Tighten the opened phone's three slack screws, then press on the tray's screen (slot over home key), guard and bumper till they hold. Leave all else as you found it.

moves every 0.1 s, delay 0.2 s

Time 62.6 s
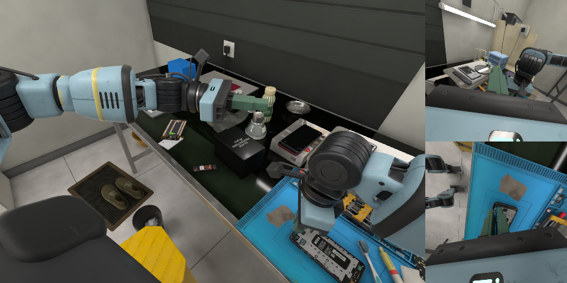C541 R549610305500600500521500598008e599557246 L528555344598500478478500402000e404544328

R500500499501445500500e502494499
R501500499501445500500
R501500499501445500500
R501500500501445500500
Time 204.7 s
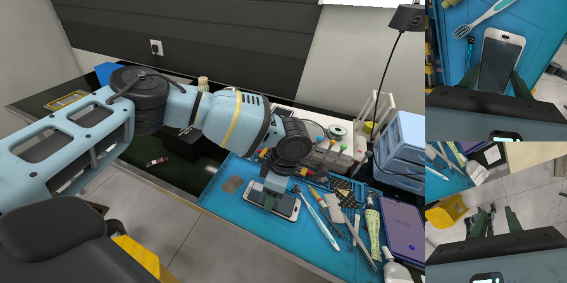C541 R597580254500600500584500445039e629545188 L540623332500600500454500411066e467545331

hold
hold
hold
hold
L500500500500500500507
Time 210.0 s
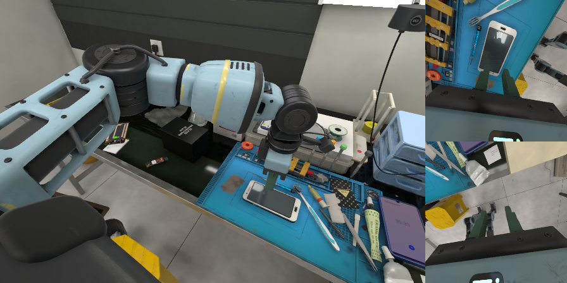C541 R597580254500600500584500445039e629546188 L535603332500600500466500406028e459535333

L462479499500474501500e462486501
L459484500500471500500e459491500
L458488501500470500500e459494498
L457490500499470501500e458493495
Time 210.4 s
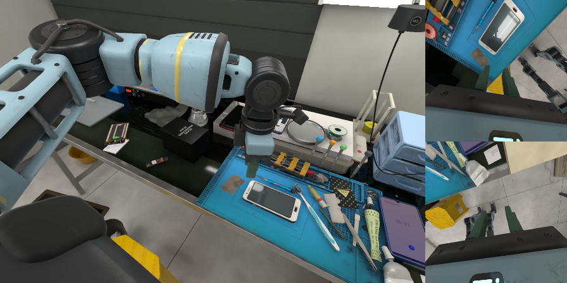C541 R597580254500600500584500445039e629545188 L517590332500600501507501400028e438526334

L456491499499470501500
L456490500500469500500
L456491500500469500500
L458491500500471501500
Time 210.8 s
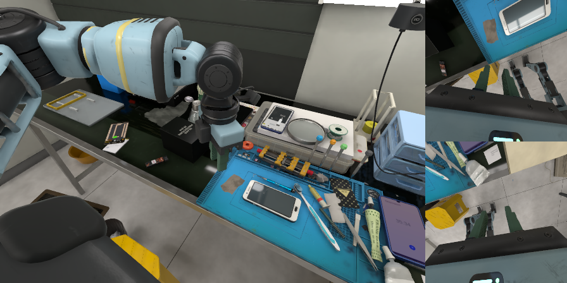C541 R597580254500600500584500445039e629545188 L500585331500600500546500411028e424524332

L466492500500477501500
L476495500500483501500
L488498500500491500500
hold
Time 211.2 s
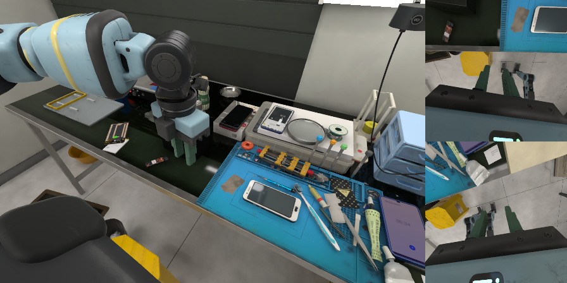C541 R597580254500600500584500445039e629545188 L481581331500600501581500441028e404526326

hold
hold
L500500500 B499500500
B493503502
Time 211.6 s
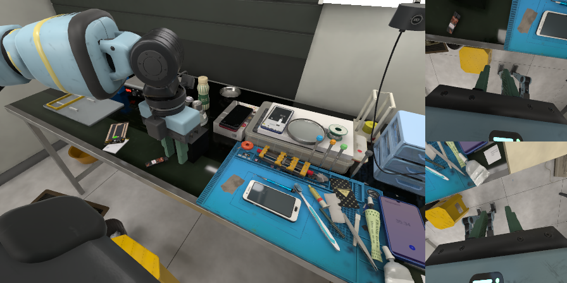C541 R597580254500600500584500445039e629545188 L479581331501600501584500445028e403527325

B481507505
L498499499500500500500 B468512509
B456517512
B449520514
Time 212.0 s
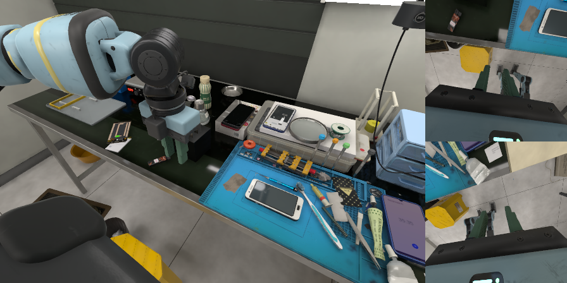C541 R596580254499600499584500445039e628545187 L479581330500600500583500445028e402526324

B445520514
B445520514
B449519514
B456516512
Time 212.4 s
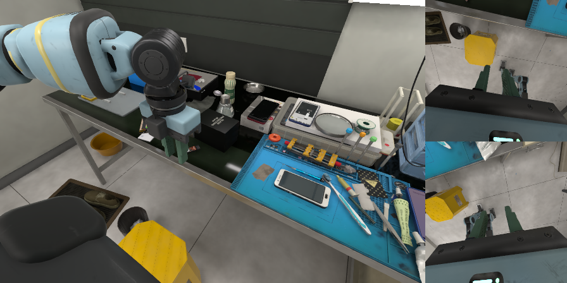C541 R597579254500600499584500445039e629545188 L480581331500600500583500445028e403526325

B467512509
B479508506
B492504502
B498503499
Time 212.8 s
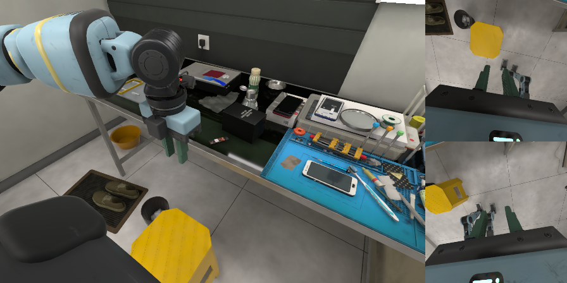C541 R597579254500600500584500445039e629545188 L480581331501600501583500445028e403527325

B497507498
B492513497
B488519495
B485523493
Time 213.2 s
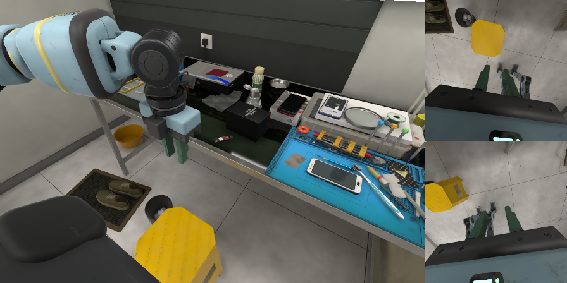C541 R596580254500600500584500445039e628545188 L479581331500600501583500445028e402526325

B482527492
B481530491
B479533491
B478535490
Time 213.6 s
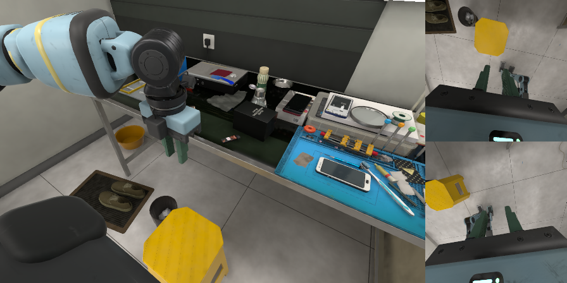C541 R597580254500600500584500445039e626545187 L479581331500600500583500445028e401526326

B478536490
B478536490
B478535490
B479533490
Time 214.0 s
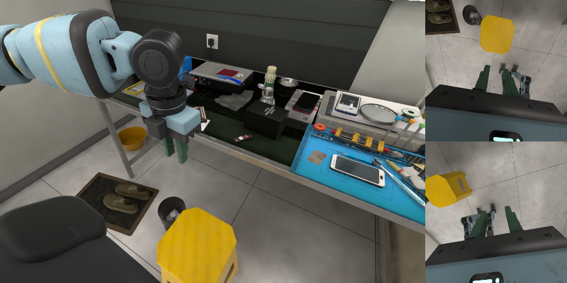C541 R597580254500600500584500445039e627545187 L479581331500600501583500445028e401526326

B481531491
B483528492
B485524493
B488519495
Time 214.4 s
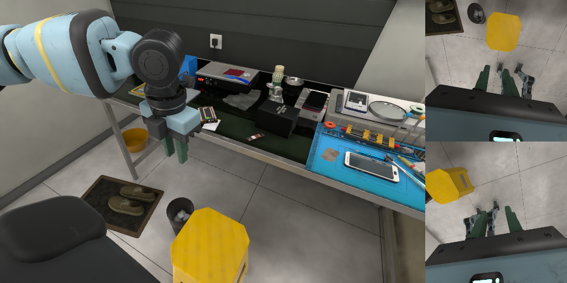C541 R597579254500600500584500445039e629545188 L480581331500600501583500445028e403527326

B491515496
B494510497
hold
B499501500
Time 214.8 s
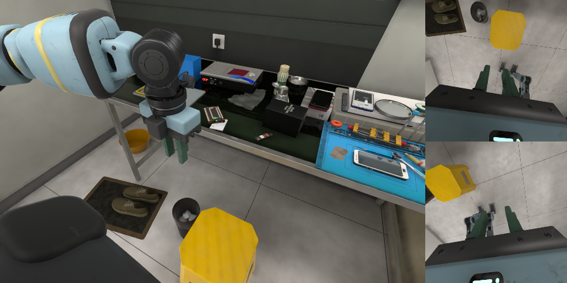C541 R597579254500600500584500445039e629545188 L480581331500600501583500445028e403527326

B499503499
B499507498
B498510498
B497513497
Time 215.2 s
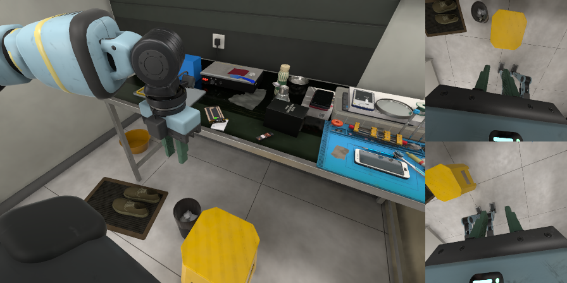C541 R597580254500600500584500445039e628545188 L479581331500600501583500445028e402526326

B497515496
B497518495
B496520495
B495523495
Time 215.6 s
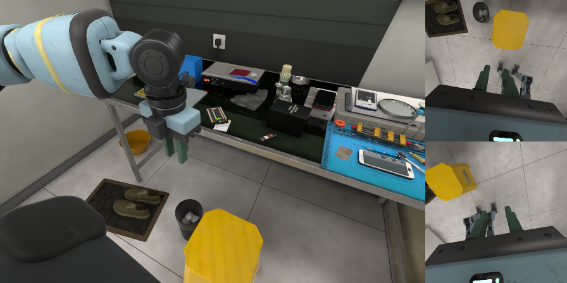C541 R597580254500600500584500445039e628545188 L479581331500600501583500445028e402527326

B495525494
B495527493
B495529492
B494531492
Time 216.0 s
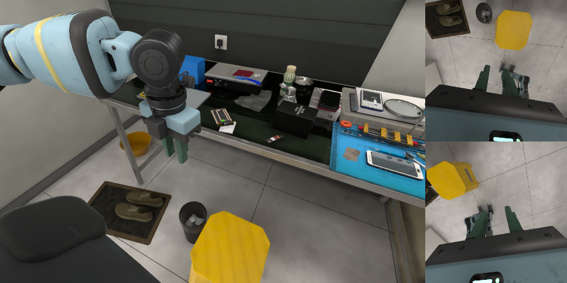C541 R597580254500600500584500445039e629545188 L479581331500600501583500445028e403527326

B493533492
B493534492
B494535491
B493537490
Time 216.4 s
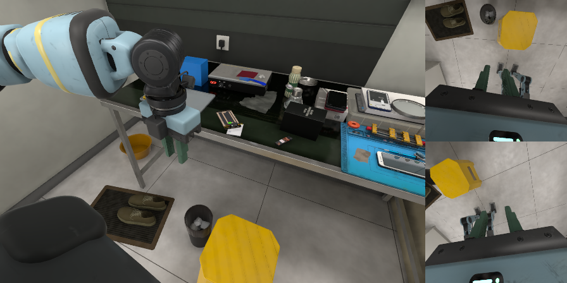C541 R597580254500600500584500445039e629545188 L479581331500600501583500445028e403526325

B493538490
B493538491
B493538491
B492539490
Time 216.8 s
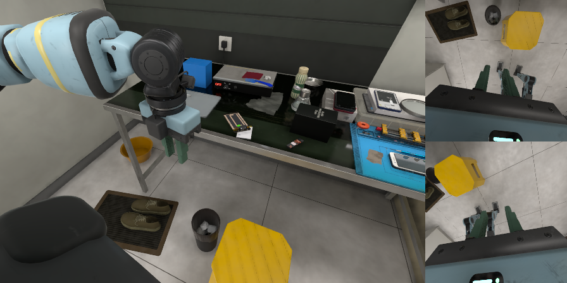C541 R597580254500600500584500445039e629545188 L479581331500600501583500445028e403526325

B492539490
B493538490
B493538490
B493538491
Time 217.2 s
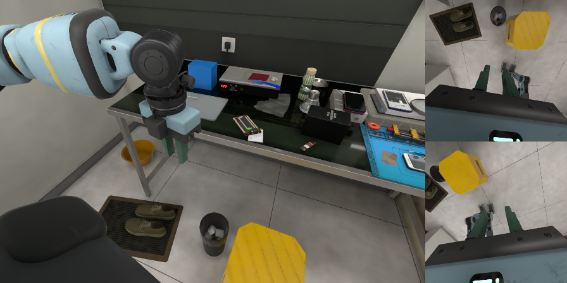C541 R597580254500600500584500445039e627545188 L480581331500600501583500445028e402527327

B493537491
B493535491
B493534491
B494533492
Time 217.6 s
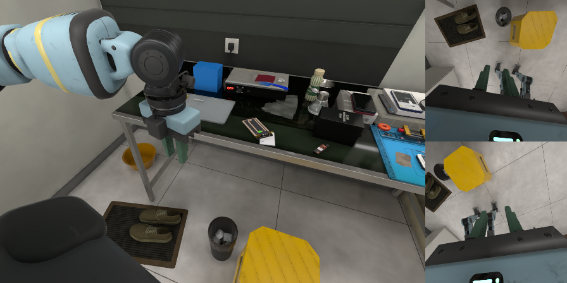C541 R597580254500600500584500445039e629545188 L479581331500600501583500445028e403526325

B494531492
B494529493
B495527493
B495525494
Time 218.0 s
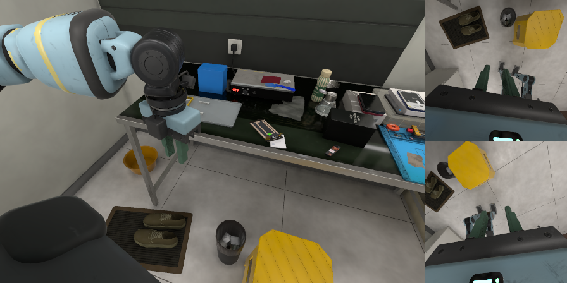C541 R597580254500600500584500445039e628545188 L480581331500600500583500445028e402526326

B496523494
B496521495
B496518495
B497515496
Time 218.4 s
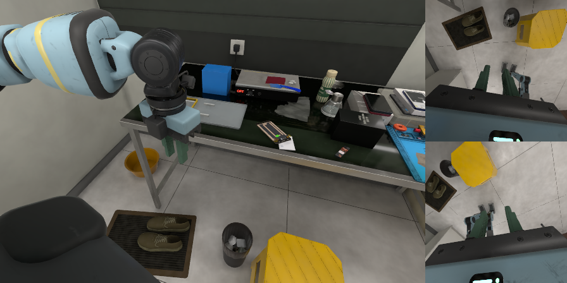C541 R597580254500600500584500445039e629545188 L480581331500600501583500445028e403526325

B498512497
B498509498
B499507498
hold
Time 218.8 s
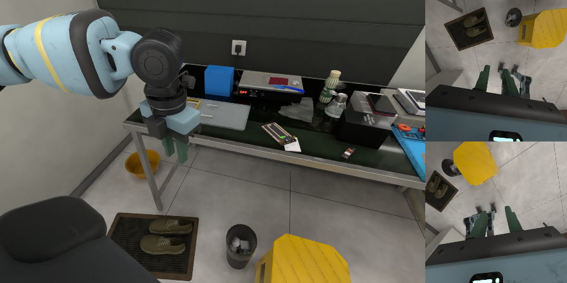C541 R597579254500600500584500445039e629545188 L480581331500600501583500445028e403527325

B500502499
B502504498
B505508496
B508514494
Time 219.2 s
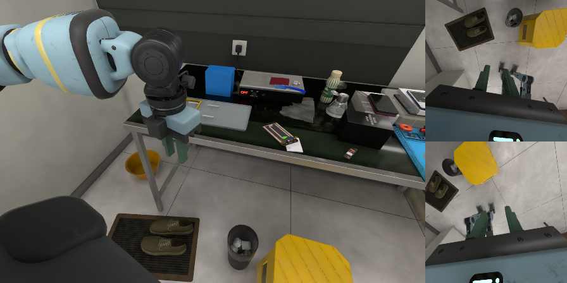C541 R597580254500600500584500445039e629545188 L479581331500600501583500445028e403526326

B511519491
B513523489
B515526487
B518529485
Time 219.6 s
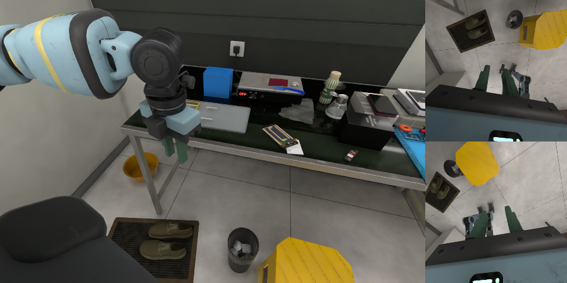C541 R597580254500600500584500445039e628545189 L479581331500600501583500445028e403527327

B520532484
B520534483
B521535482
B522536482
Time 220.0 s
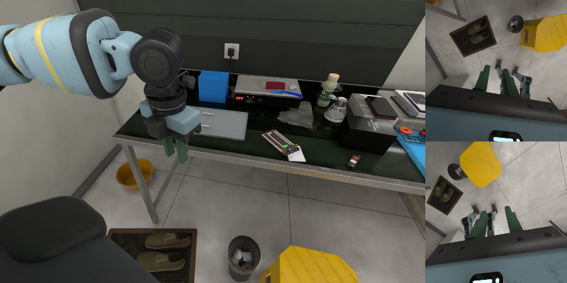C541 R597580254500600500584500445039e629545188 L479581331500600501583500445028e403526326

B521536483
B520534483
B520533483
B519531484
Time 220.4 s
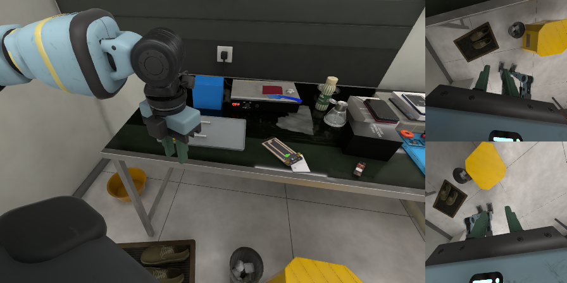C541 R597580254500600500584500445039e628545188 L479581331500600500583500445028e403526328

B517528486
B514524488
B512520490
B509516492
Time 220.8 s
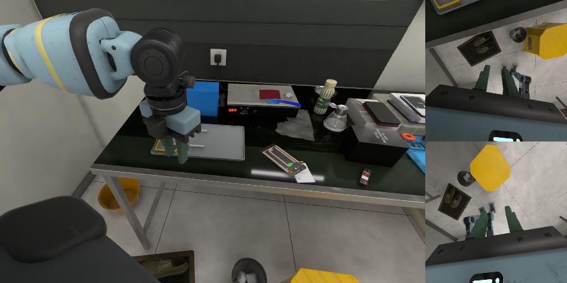C541 R597580254500600499584500445039e628545188 L479581331500600500583500445028e403526327

B507511494
B504506497
hold
hold
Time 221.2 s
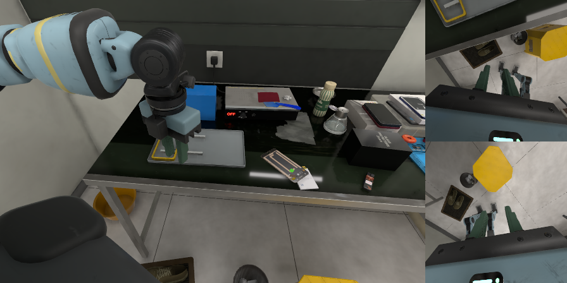C541 R597579254500600499584500445039e629545188 L480581331500600500583500445028e403526325

hold
hold
hold
L498501511500497500500
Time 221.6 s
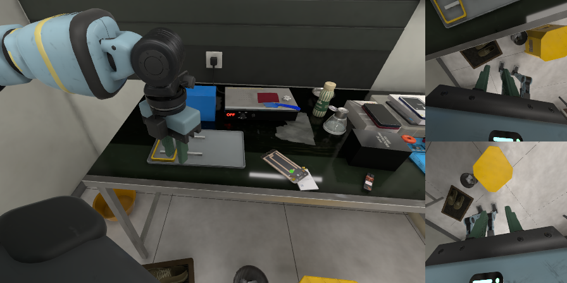C541 R597580254500600500584500445039e629545188 L479581331500600501583500445028e403527326

L495502522500494500497
L493504535500490500500
L492505545500487500500
L491505548500486500500
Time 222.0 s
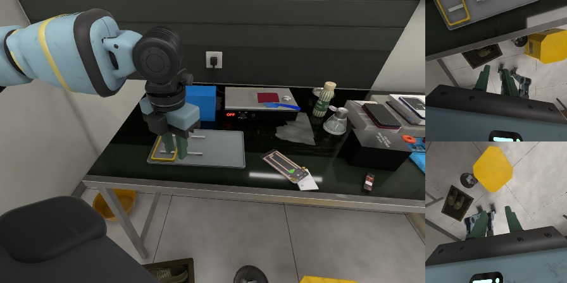C541 R597580254500600500584500445039e629545188 L478581336500600500586500449025e402527325

L490504548500486500500
L490505549500486500500e509499504
L491506549501486500497
L491508548501486500500
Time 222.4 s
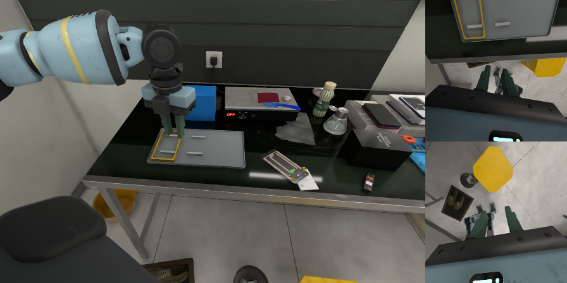C541 R597580254500600500584500445039e629545188 L474583356500600499595500467025e403530326

L491512545500487500500
L492519541501491500500
L494526538501496500500
L494532535
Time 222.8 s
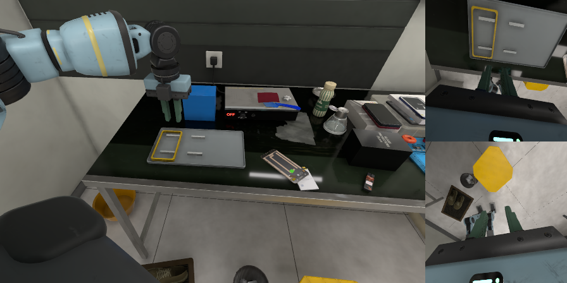C541 R597579254500600500584500445039e629545188 L469587377500600499599500488022e410530329

L495535532e521514507
L496531525e520511506
L498522517
L499512509
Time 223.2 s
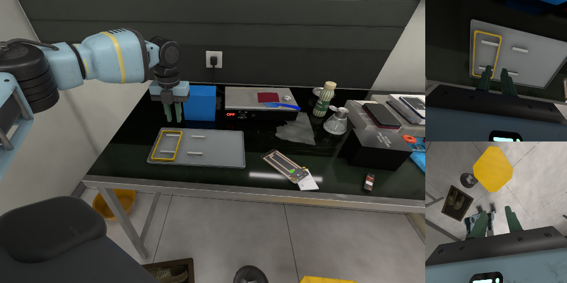C541 R597579254500600500584500445039e629545188 L466600392500600499600500492022e419536333

hold
hold
hold
hold
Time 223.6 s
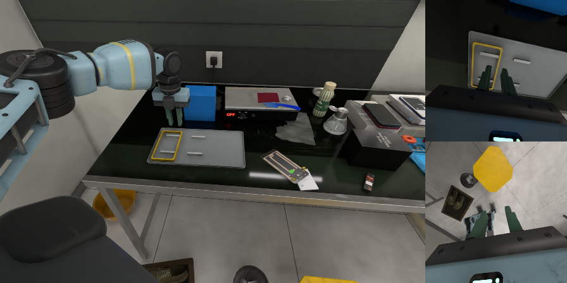C541 R597580254500600500584500445039e629545188 L465607397500600499600500491022e423539334

hold
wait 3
L500504496
L501510491500499499500
L502516485500498499500
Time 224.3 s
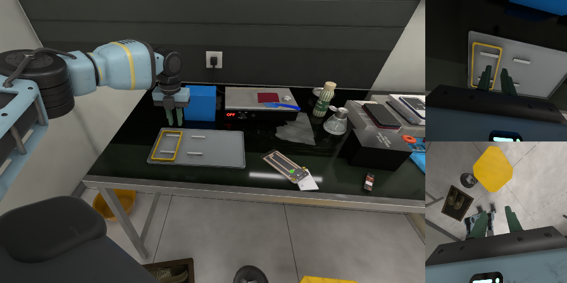C541 R597580254500600500584500445039e629545188 L465607396500600500600500491022e422539334

L503519482500498500500
L503522483
L502523486500499500500
L501520493
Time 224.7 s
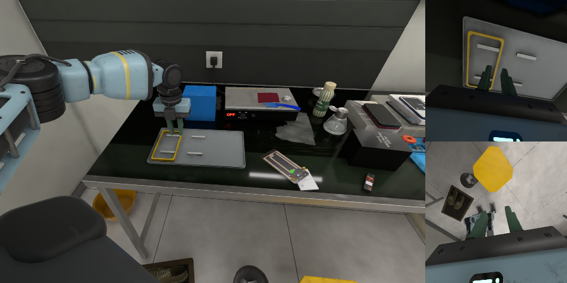C541 R597580254500600500584500445039e629545188 L466615389500600500600500494022e418542333

L500515498
L501508500
hold
L500500500
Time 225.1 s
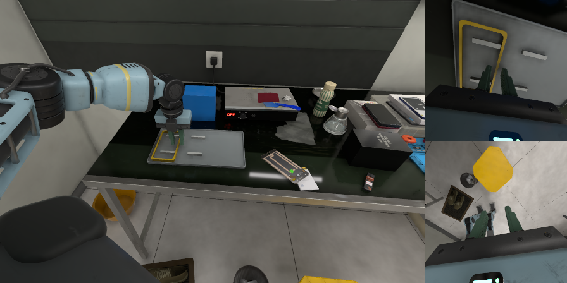C541 R597580254500600500584500445039e629545188 L466622387500600500600500494022e417544333

hold
hold
hold
hold
hold
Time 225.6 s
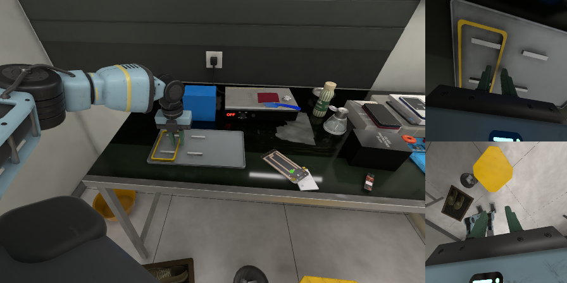C541 R597580254500600500584500445039e629545188 L466622387500600500600500494022e417544333

L500501500
L500504500
L500506500
L500505500
L500505500
L500506500
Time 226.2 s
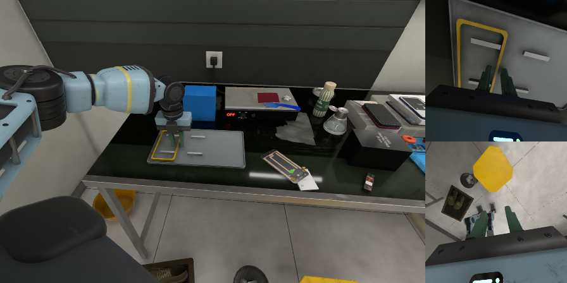C541 R597580254500600500584500445039e629545188 L466624387500600500600500494022e418545333

L500506500
L500500500
hold
hold
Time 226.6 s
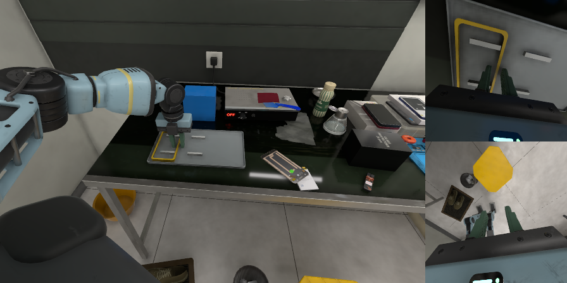C541 R597580254500600500584500445039e629545188 L466625388500600500600500494022e418546333

hold
hold
hold
L500498500
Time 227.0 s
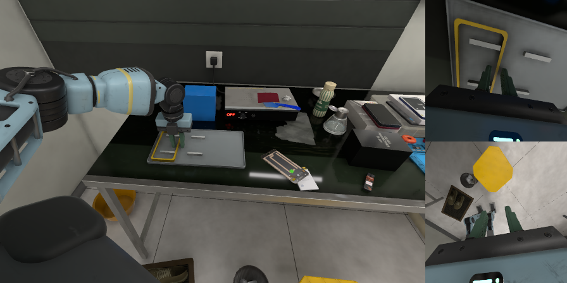C541 R597580254500600500584500445039e629545188 L466625387500600500600500494022e418546333

L500496500500500500497
L500496500
L500498500500500500497
hold
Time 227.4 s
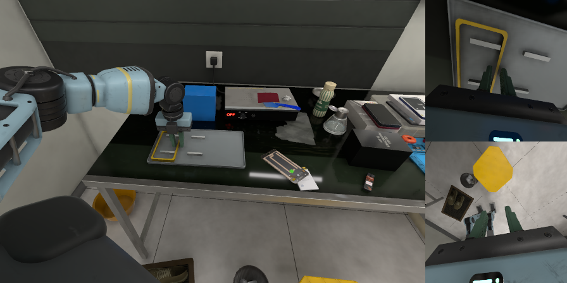C541 R597580254500600500584500445039e629545188 L466624387500600500600500494019e417545333

L500500500500500500497
hold
L500500500500500500497
hold
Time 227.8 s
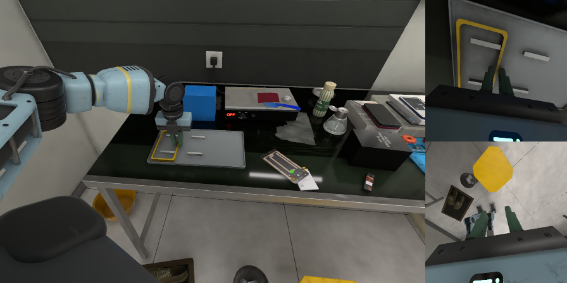C541 R597580254500600500584500445039e629545188 L466623387500600500600500494012e417545333

L500500500500500500497
hold
hold
hold
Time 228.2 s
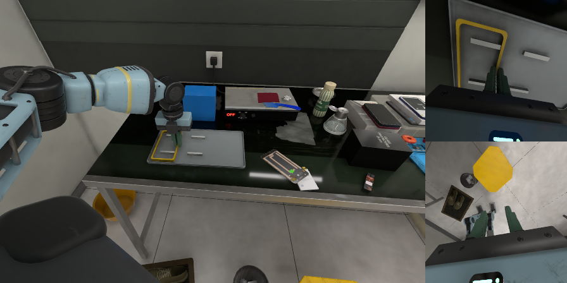C541 R597580254500600500584500445039e629545188 L466623387500600500600500494004e417545333

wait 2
L500497500
L500493500
L500488500
L500486500
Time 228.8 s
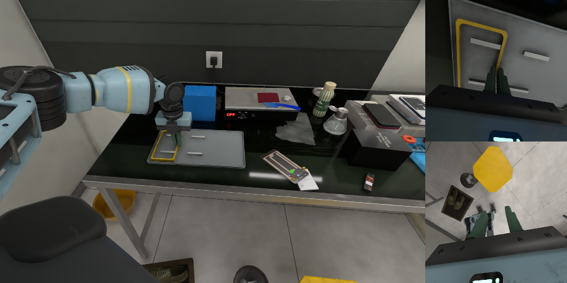C541 R597580254500600500584500445039e629545188 L466623387500600500600500494004e417545333

L500488500
L500491500
L500495500
hold
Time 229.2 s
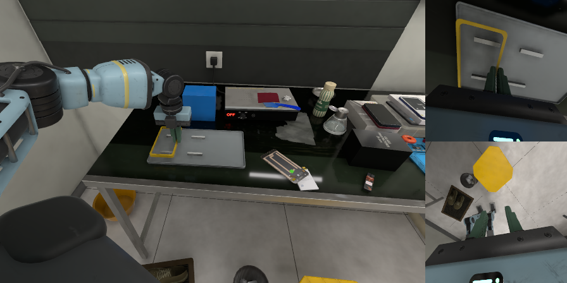C541 R597580254500600500584500445039e629545188 L466618387500600500600500494004e416543333

hold
hold
hold
hold
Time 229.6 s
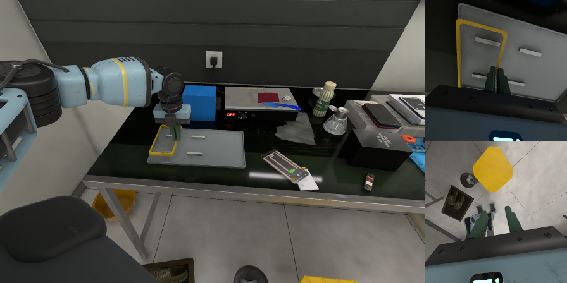C541 R597580254500600500584500445039e629545188 L466617387500600500600500494004e416543332

L501490497
L502477493
L502464489
L502457485e489481496
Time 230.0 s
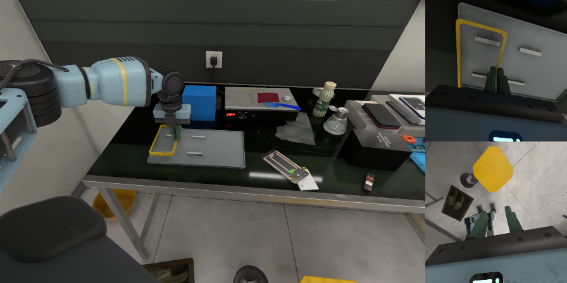C541 R597580254500600500584500445039e629545188 L467613386500600500600500494004e414541332

L504457480e488480493
L504462475499501501500
L505470469499506501500
L507477464500512500500
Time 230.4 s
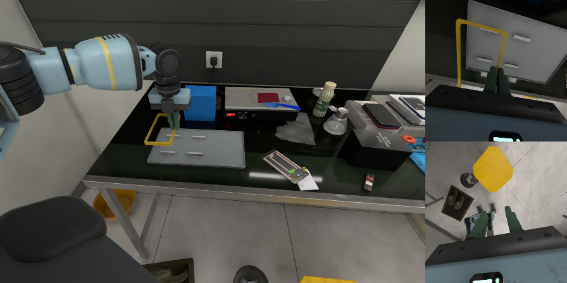C541 R597580254500600500584500445039e629545188 L468598380501600500600499494004e410535330

L509484458500515500500
L509489453499515500500
L510491451499515500500e491496495
L510492451499515500500e494494496
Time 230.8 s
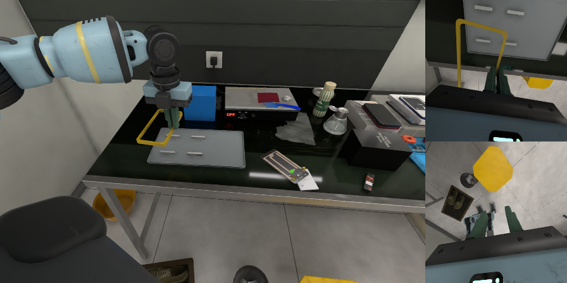C541 R597580254500600500584500445039e629545188 L472587364500600501598500479004e405532327

L510492451499515500500e498495498
L510493452499515501500e501495500
L508494461499512501500e503495501
L505496472499509500500e502495500
